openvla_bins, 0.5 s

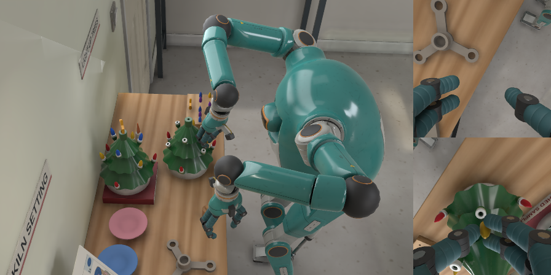R 2 11 1561, -23 56 79, -74 42 -52, 2, tips 0 -10 146, 12 10 147, -12 8 147. L 44 245 1297, -4 71 70, 92 -26 31, 48, tips 0 33 146, 12 -32 147, -12 -32 147. Base. Camera 1282, 4 -71 -70

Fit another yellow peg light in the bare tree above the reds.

125 140 150 128 132 125 0 128 128 128 128 128 128 128 128 128 128 128 128 128 128 128 96 128 128 128 128 128 128 128 128 128 128 128 128
